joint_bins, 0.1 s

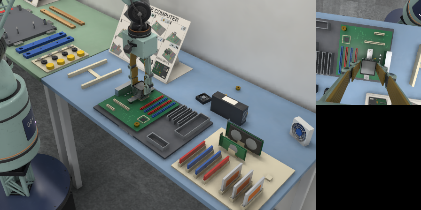R joints -5 28 125 0 27 -41, 621 53 866, 0 0 -100, -72 70 0, 66. Torso joints 20. Base. Camera 700 -1223 1744, 0 79 -61, 100 1 1

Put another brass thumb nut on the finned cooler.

128 127 128 128 129 128 96 128 128 128 128
